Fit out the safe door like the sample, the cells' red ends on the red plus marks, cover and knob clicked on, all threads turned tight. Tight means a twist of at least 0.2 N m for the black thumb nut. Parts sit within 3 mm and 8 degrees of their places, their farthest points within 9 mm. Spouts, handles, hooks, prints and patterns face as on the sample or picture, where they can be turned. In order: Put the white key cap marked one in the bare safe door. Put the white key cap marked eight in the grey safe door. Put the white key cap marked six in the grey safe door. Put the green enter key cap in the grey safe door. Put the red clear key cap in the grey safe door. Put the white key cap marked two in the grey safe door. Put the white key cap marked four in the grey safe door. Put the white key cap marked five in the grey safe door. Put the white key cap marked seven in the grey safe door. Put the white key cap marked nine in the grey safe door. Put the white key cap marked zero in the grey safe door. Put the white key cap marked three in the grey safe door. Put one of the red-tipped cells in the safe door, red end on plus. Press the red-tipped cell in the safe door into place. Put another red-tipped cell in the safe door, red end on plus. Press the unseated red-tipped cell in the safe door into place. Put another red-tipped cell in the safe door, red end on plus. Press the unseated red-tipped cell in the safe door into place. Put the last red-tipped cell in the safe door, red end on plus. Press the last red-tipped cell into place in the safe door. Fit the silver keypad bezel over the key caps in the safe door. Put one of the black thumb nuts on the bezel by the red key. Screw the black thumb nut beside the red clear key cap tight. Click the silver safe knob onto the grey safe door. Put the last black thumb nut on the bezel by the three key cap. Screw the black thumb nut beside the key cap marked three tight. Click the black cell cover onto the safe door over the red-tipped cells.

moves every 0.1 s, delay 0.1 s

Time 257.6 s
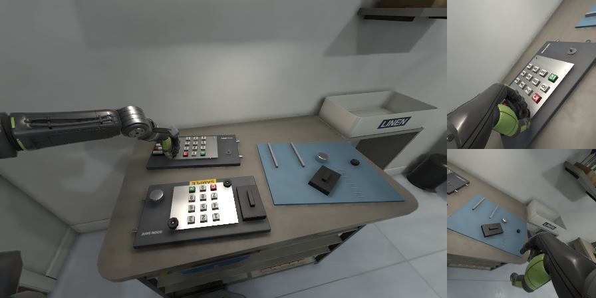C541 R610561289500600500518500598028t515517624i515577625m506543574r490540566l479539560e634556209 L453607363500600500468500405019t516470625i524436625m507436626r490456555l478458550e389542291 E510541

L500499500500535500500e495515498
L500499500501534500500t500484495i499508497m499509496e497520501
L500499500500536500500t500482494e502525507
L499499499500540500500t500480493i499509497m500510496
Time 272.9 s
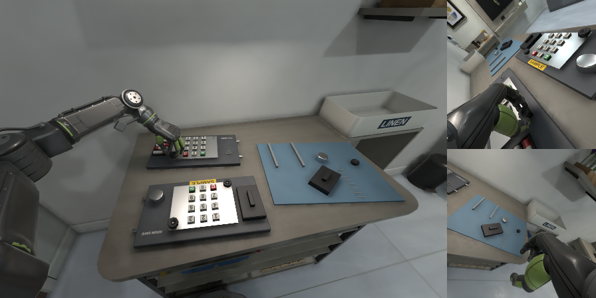C541 R610561289500600500518500598028t515517624i515577625m506543574r490540566l479539560e634555209 L452608363500600500403500525018t516470624i524437626m506437625r490457556l478458551e399559302 E510541

L500499500500556500500t500480493i498513496m500510496
L500498500500554501500t500481494i498512496m500509496
Re500501500 L500499499500544501500t499482494e548492517
Re500501501 L500499499500533501500t499483495i498511497m501508497e536483510
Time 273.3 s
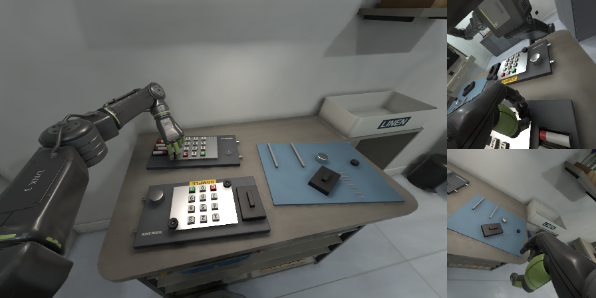C541 R610562289500600500518500598028t515517624i515577625m506543574r490540566l479539560e634556209 L452608363502600499450502586018t516470624i524437626m505437625r490457556l478458551e422559315 E510541

L499498499501521501500i498510497
L499498500m500507497
L499498500500502501500t500483495
Lt499485495i498509497m500506497
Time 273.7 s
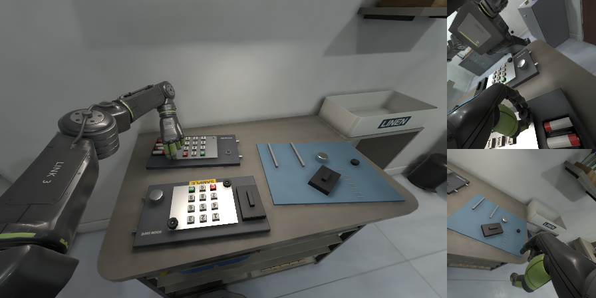C541 R610561289500600500518500598028t515517624i515577625m506543574r490540566l479539560e634555209 L452608363501600499472501596019t515471624i524437626m506436625r490457556l478458551e431554318 E510541

Lt499487496i498508497m500506498
L499499499500498500500t500494499i499504499m500503499e500497500
L499499499500495500500t500501500i500501500m499500500
L499499500501489500500t500502500i500498500m500498500
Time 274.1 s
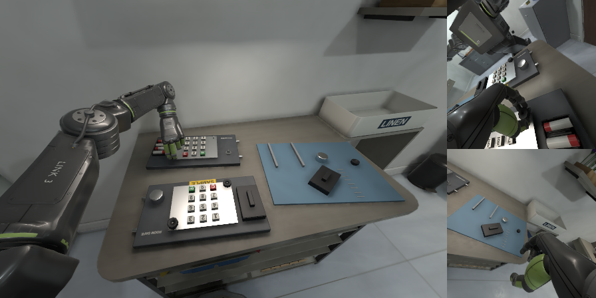C541 R610561289500600500518500598028t515517624i515577625m506543574r490540566l479539560e634555209 L452608363501600499471501596020t515471624i524437626m506436625r490457556l478458551e432554318 E510541

L499499500501482500500t500504500i500496500m500496500
L499499500500469500500t500504500i500493500m500495500r500501502l500501501
L499500499500455500500t500503500i499495499m500496500r500503504l501503503e454495484
L498500498500447500500t500501500i499498499m500499500r500502506l501502505
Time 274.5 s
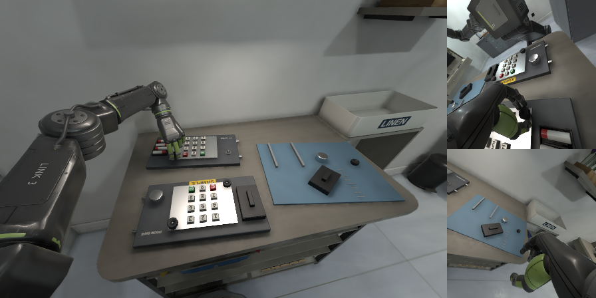C541 R610561289500600500518500598028t515517624i515577625m506543574r490540566l479539560e634555209 L452608363500600500439500579030t515476624i524431626m506431625r490458557l478459552e424553316 E510541

L498499498500444499500r500501503l500501503e442492469
L499498499501443499500i500501500r500500502l500500502
L499498499501443499500r500500502l500500502e454489465
L500499498500447499500
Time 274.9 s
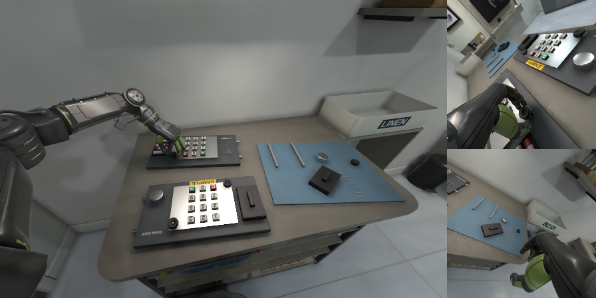C541 R610561289500600500518500598028t515517624i515577625m506543574r490540566l479539560e634556209 L452608363499600500400499509031t515476624i524430625m506431625r490460562l478461556e401550304 E510541

L500499498500453499500r500500502l501500502
L500500499501458500500r500500502l501500502e484484479
L500499499501462500500r500500502
L500498499500467499500
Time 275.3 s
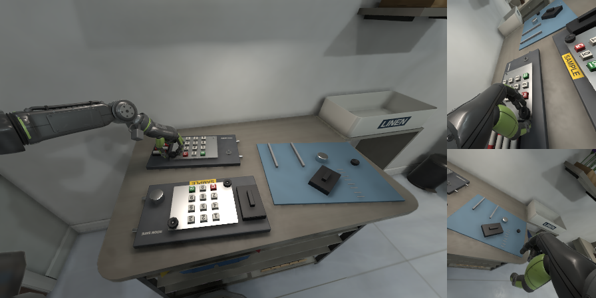C541 R610561289500600500518500598028t515517624i515577625m506543574r490540566l479539560e634555209 L452608363499600500417499444030t515476624i524431625m506431625r490460565l479461559e390544293 E510541

L500499499500469499500r500500501e499488495
L500500499500469500500e500494498
L501500500500468500500e500502501
L500500500500466500500e501510505
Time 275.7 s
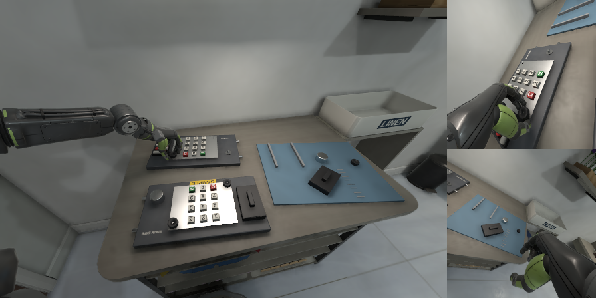C541 R610561289500600500518500598028t515517624i515577625m506543574r490540566l479539560e634555209 L452608362500600500451500413030t515476624i524431625m506431625r490460566l479461559e389539290 E510541

L500499501500464500500e503515509
L499499501500457500500
L500499501500449500500
L501499501501445500500
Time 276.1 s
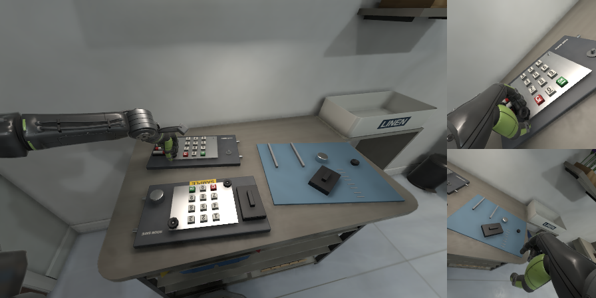C541 R610561289500600500518500598028t515517624i515577625m506543574r490540566l479539560e634556209 L452608363500600500508500400030t515476624i524431625m506431625r490460566l479461559e391543294 E510541

L500499501500443501500
L499499500500443501500e545494530
L500500499500443500500e547492526
L500500499499443500500
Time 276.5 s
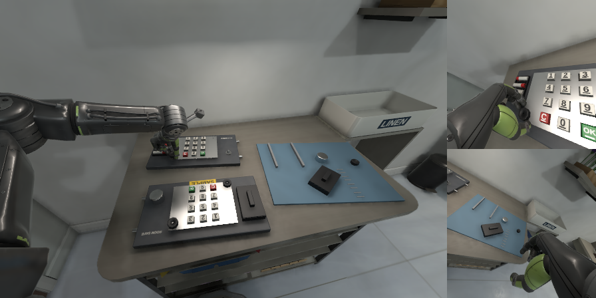C541 R610561289500600500518500598028t515517624i515577625m506543574r490540566l479539560e634555209 L452608363500600501579500438030t515476624i524431625m506431625r490460566l479461559e407541306 E510541

L499499500499445500500
L499499500499453500500e532508514
L499499499500464500500e525502509
L499499499500480500500
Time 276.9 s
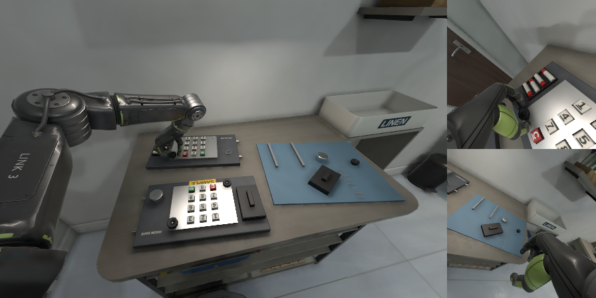C541 R610561289500600500518500598028t515517624i515577625m506543574r490540566l479539560e634555209 L452608363500600500600500508030t515476624i524431625m506431625r490460566l479461559e423542314 E510541

L499499499500493500500
hold
hold
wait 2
L499499499500503500500t500495500i500504500m500505500
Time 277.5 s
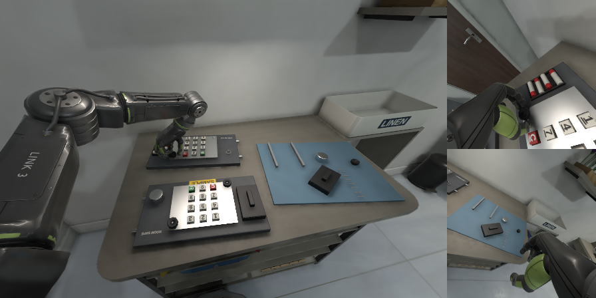C541 R610561289500600500518500598028t515517624i515577625m506543574r490540566l479539560e634555209 L452608363500600500598500520030t515476624i524431625m506431625r490460566l479461559e427543315 E510541

L499499499500506500500
Lt500495500i500504500m500505500
L499499499500503500500t501500500i500504500m500503500
L499499499500510500500t501489497i499504499m500505498r500500499l500500499
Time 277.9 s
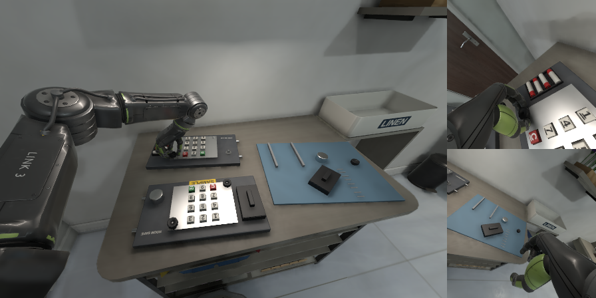C541 R610561289500600500518500598028t515517624i515577625m506543574r490540566l479539560e634555209 L452608363500600500599500515023t515472625i524434625m506435625r490460566l479461559e426542315 E510541

L499499499500521500500t502477492i499509497m500509495r500500497l500500498
L499499500500536499500t503469488i498513495m500513494l501500497e478489490
L498498500501549499500t502471489r500500497
L498498500501555500500t502470487i498514495m500514494r500500497l501499497
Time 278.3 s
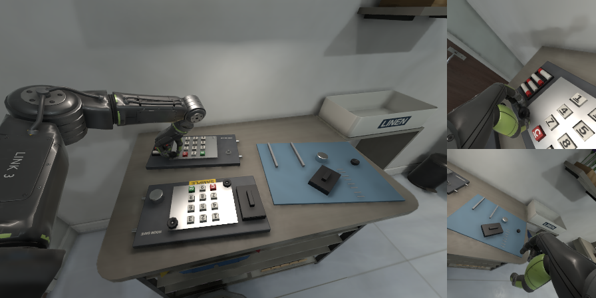C541 R610561289500600500518500598028t515517624i515577625m506543574r490540566l479539560e634555209 L452608363500600499599500484019t516470624i524436625m506437624r490460563l479461557e421540313 E510541

L499498500500556500500t502473489i498512496m500512495r500500497e458496476
L499498500500556500500t502470487i498514495m499514494r500500497l500500498
L499498500500556499500t502467486i498515495m499515494r500500497l500500498e457505470
L499498500500554499500t502471489i498513496m500513495l500500498
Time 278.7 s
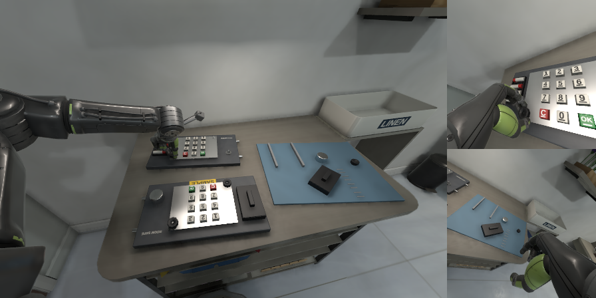C541 R610561289500600500518500598028t515517624i515577625m506543574r490540566l479539560e634555209 L452608363500600500555500417018t516470624i524436625m506437625r491460560l479460554e403539303 E510541

L499498500501552499500t502470488i497514496m500514494r499499498l500499498
L500498500501546499500t501473489i497513496m500513494e476509478
L500499500501539500500t500479492i498511496m500510495r500499499l500499499
L500499500500536500500t500480493i499510497m500509496r500499499l500499499
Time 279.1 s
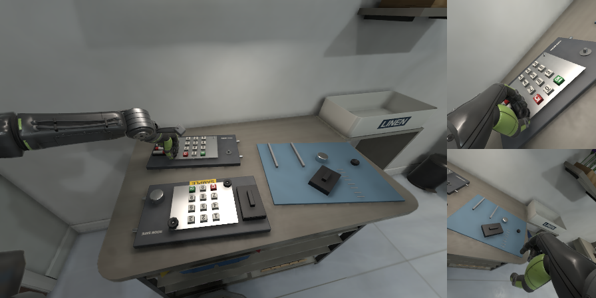C541 R610561289500600500518500598028t515517624i515577625m506543574r490540566l479539560e634555209 L453608363500600500483500401018t516469624i524435625m506437625r490459557l479460552e390543292 E510541

L500498500500535500500t499486496i499506498m500506498
L500498500500535499500t499485495i499507498r500499499
L500499500501535500500t499484495m500507497r500498499e499520503
L500499500501536500500t500481493i499509497m500509496e501527506
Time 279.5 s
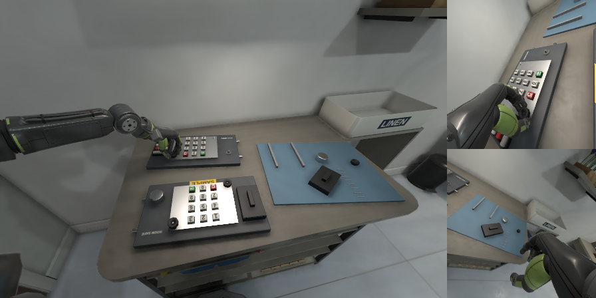C541 R610561289500600500518500598028t515517624i515577625m506543574r490540566l479539560e634555209 L452608363500600499436499423019t516470624i524435625m506436625r490458556l478459551e387546290 E510541

L500498499500540500500t500474490i498512496m500511495
L500499500500544500500t501469487i497515495m500514494
L501499500500549500500t501473489i498513495m500513494
L501498499500554500500t501470487i498515495m500514494
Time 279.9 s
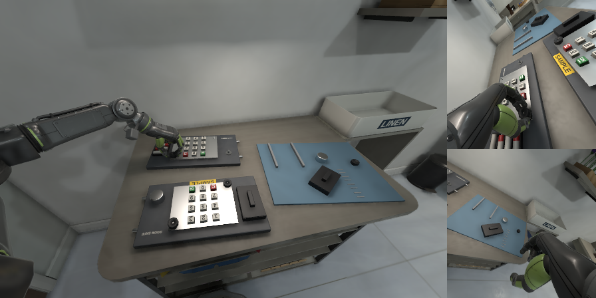C541 R610561289500600500518500598028t515517624i515577625m506543574r490540566l479539560e634556209 L452608363500600500404500471018t516469624i524436625m506437625r490457556l478459551e390555295 E510541

L501498499500557500500t501468486m499515493
L501498499500557500500t501469487
L500498499500557501500t501471488i497514495m499514494
L500498499500556501500t501473489i497513495m500513494e561497527
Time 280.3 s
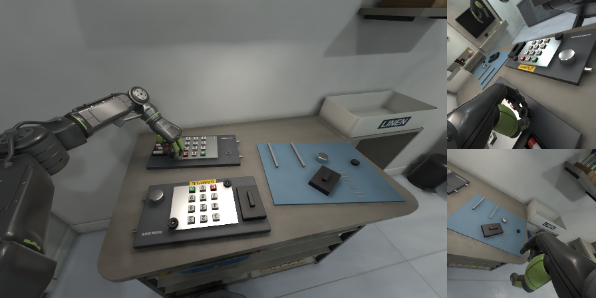C541 R610561289500600500518500598028t515517624i515577625m506543574r490540566l479539560e634555209 L452608363501600500413501549017t515469624i525436625m505437625r490457556l478459551e408558309 E510541

L501498499500547501500t500475490i497512496m501512495
Re500501499 L501498498500535501500t500475491i498512496e539487511
L500498498500524502500e527483506
L499498499500512502500m500511495
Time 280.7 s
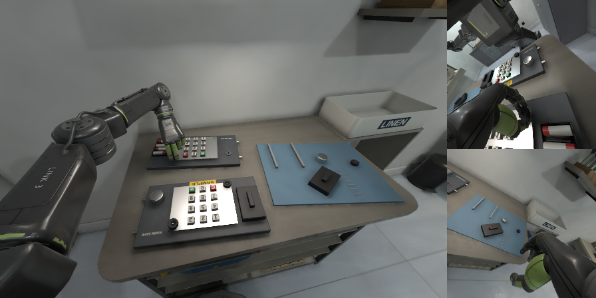C541 R610562289500600500518500598028t515517624i515577625m506543574r490540566l479539560e634556208 L453609363502600499463502593018t516470624i524436625m506437625r490457556l478459551e428557317 E510541

L499498499t500475491
Lt499478492i498510497m500510496
hold
L499498499501499501500t499487496i499506498m500506498
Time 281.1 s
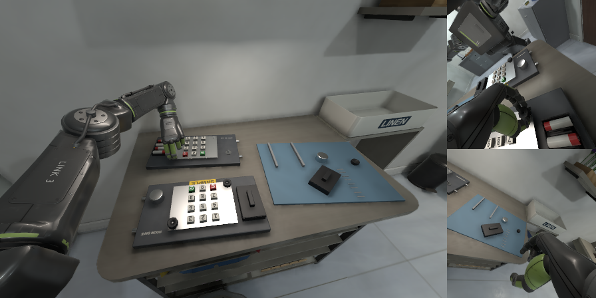C541 R610561289500600500518500598028t515517624i515577625m506543574r490540566l479539560e634555209 L453608363501600499472502596018t515470624i524436625m506437625r490457556l478459551e432554318 E510541

L499498499501496500500t500499500i500501500m500501500
L499499499500490500500t500502500i500498500m500499500
L498499499500483500500t500504500i500496500m500497500
L498499499500472500500i500496500m500496500
